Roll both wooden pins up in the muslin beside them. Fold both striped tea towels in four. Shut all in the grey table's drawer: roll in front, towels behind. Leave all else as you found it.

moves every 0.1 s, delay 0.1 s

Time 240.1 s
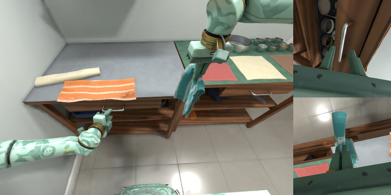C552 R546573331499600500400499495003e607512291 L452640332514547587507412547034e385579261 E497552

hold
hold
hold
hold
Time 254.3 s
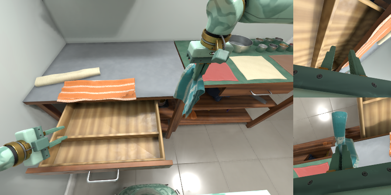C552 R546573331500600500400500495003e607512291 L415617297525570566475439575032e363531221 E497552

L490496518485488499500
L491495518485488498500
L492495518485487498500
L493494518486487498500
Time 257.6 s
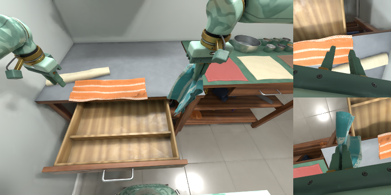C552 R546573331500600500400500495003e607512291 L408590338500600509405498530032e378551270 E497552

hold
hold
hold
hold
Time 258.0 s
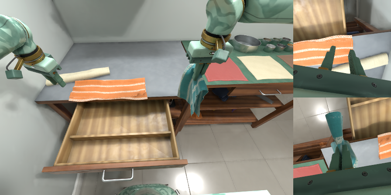C552 R546573331500600500400500495003e607512291 L408590338500600509405498530032e378551270 E497552

hold
R500504500e500505502 L500504500e499501500
R500511500e502514504 L500512500e497505501
R500519500499500500500e503523506 L500520500499500500500e495511502
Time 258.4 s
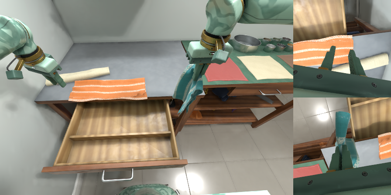C552 R546574331500600500400500495003e607512291 L408590338500600509405497530032e378550270 E497552

R500525501e504528508 L500526500e494516503
R500528501e504530508 L500528500e494520502
R500526500e504529508 L500526500e495521502
R500520499e504525507 L500520499e495518502
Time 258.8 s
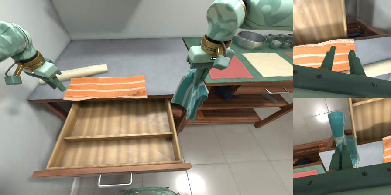C552 R547576326500600499400500495003e609514289 L408592334500600508405498530032e376547266 E497552

R500519499e504524506 L500519499e495518502
R500519499e504524506 L500519499e495518503
R500521499e504525507 L500520500e495519503
R500520499e504526507 L500520499e495520503
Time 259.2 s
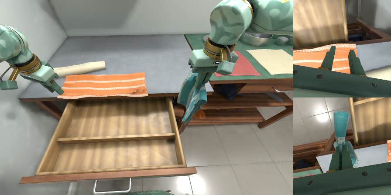C552 R547575321500600499400500495003e611515287 L409591329500600508405498530032e374546262 E497552

R500518499e504525507 L500518499e495519502
R500512499e504522506 L500512498e495516502
R500505498501500500500e503513503 L500504499501500500500
R500500498e501505501 L500500499
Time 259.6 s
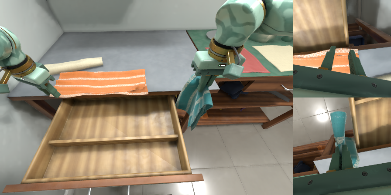C552 R547572316500600499400500495003e613516284 L409589323500600508405498530032e372544257 E497552

hold
hold
hold
hold
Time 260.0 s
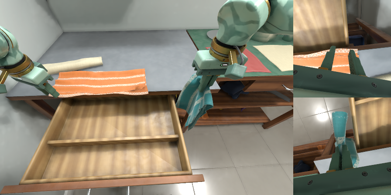C552 R547572315500600500400500495003e613517284 L409588323500600509405497530032e372545257 E497552

hold
hold
hold
hold
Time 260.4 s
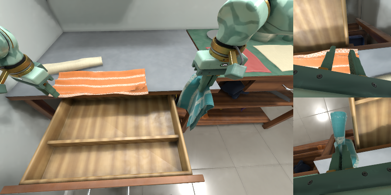C552 R547572315500600500400500495003e613517284 L409588323500600509405497530032e372545257 E497552

hold
hold
hold
hold
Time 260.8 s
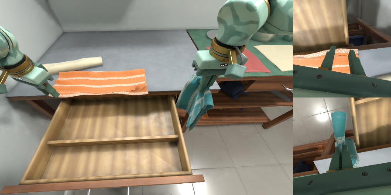C552 R547572315500600500400500495003e613517284 L409588323500600509405497530032e372545257 E497552

hold
hold
hold
hold
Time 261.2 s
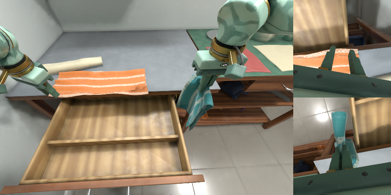C552 R547572315500600500400500495003e613517284 L409588323500600509405498530032e372545257 E497552

hold
hold
R499503500500500499500
R498507500
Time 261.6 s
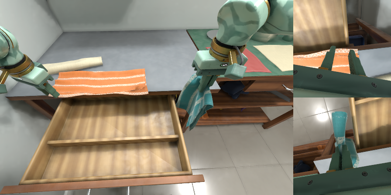C552 R547572315500600500400500495003e613517284 L409588323500600509405497530032e372545257 E497552

R496513500500500497500
R494516499500500496500
R492517499501500496500
R491516499501500496500
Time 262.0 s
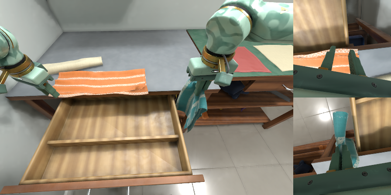C552 R545578316504600499400504495003e610518287 L409588323500600509405497530032e372545257 E497552

R489514499501500496500
R487511499500500496500
R484509499500500496500
R482508499500500495500
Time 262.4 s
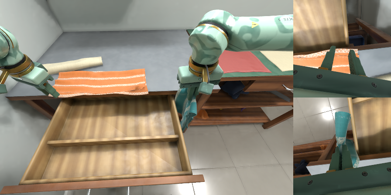C552 R540583315510599500401510495003e604520292 L409588323500600509405497530032e372545257 E497552

R480508499501500495500
R480509499501500495500
R481510498501500495500
R482510498500499495500
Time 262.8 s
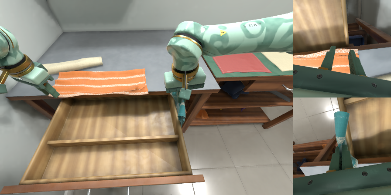C552 R532587315518598501402518495003e593520298 L409588323500600509405497530032e372545257 E497552

R482510498500499496500
R482510499501500496500
R483511499501500495500
R483512499500500495500
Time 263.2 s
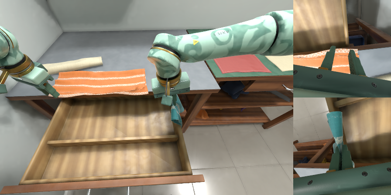C552 R524592315524597501403524495003e582521302 L409588323500600509405497530032e372545257 E497552

R482512499500500496500
R482512499501500496500
R482512498501500496500
R482512498500500495500
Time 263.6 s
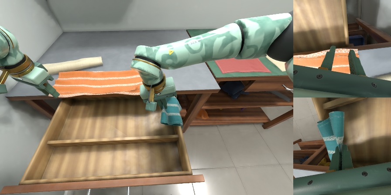C552 R517597314531595501405531495003e571524305 L409588323500600509405497530032e372545257 E497552

R482512499500500496500
R482512499501499496500
R482513498501499496500
R482513498501500496500
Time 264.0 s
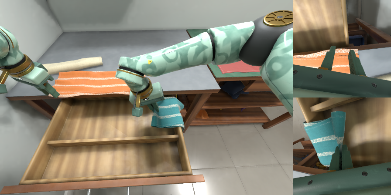C552 R509603314537593502407537495003e559527306 L409588323500600509405497530032e372545257 E497552

R482512499500500496500
R483512499500500496500
R483512499501500497500
R483512499501500497500
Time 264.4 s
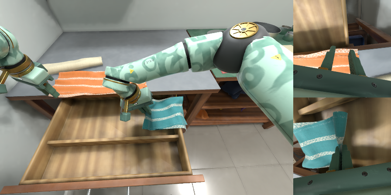C552 R502608314543590501410543495003e547530305 L409588323500600509405497530032e372545257 E497552

R483512499501500497500
R483511499500500497500
R485510498500499497500
R486509498501499497500
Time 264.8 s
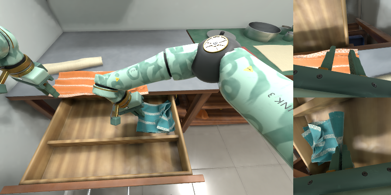C552 R495613313547588501412547496003e536535302 L409588323500600509405497530032e372545257 E497552

R487508499
R487507499500500499500e485512493
R487506499
R488506499
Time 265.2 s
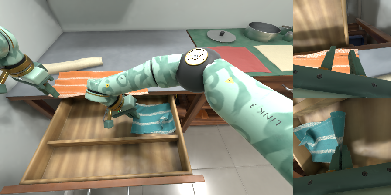C552 R489617313549587502413549495003e528539299 L409588323500600509405497530032e372545257 E497552

R489506499
R490505499501500499500
R493503499
R495502499
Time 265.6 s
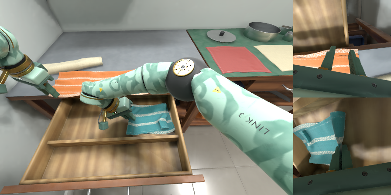C552 R485619313550587502414550496003e523542296 L409588323500600509405497530032e372545257 E497552

hold
hold
hold
R498499500e502509500
R495499500e502515499
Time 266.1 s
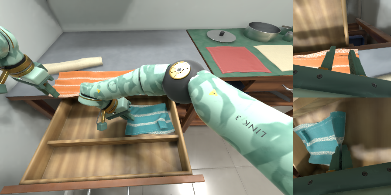C552 R484620313550586503414550496003e521543295 L409588323500600509405498530032e372545257 E497552

R494500499e500517498
R495500499e499516497
R497500499
hold
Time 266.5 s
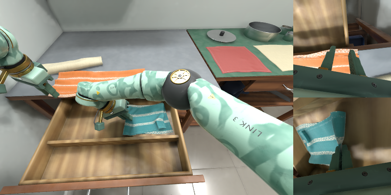C552 R482619312550587502414550496003e521549294 L409588323500600509405498530032e372545257 E497552

hold
hold
R500500500500500500515
hold
